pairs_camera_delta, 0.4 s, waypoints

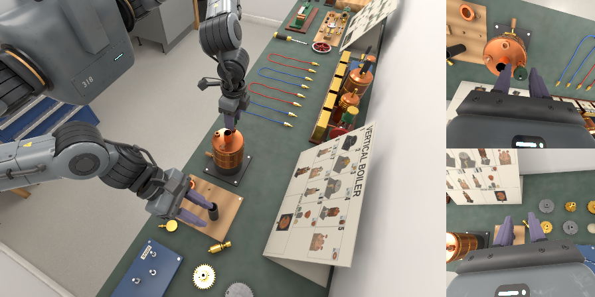R -47 149 532, 69 56 45, -29 79 -54, 33. L 31 -89 744, 3 56 83, 43 -75 50, 38. Base. Camera 779, -2 -57 -82

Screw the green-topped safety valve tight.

R: position x=+0 y=+0 z=+0 | L: position x=+0 y=+0 z=+0 rotation rx=+0.0 ry=+0.6 rz=+0.9 grip=-14 | base forward=+0 left=+0 turn_left=+0.0
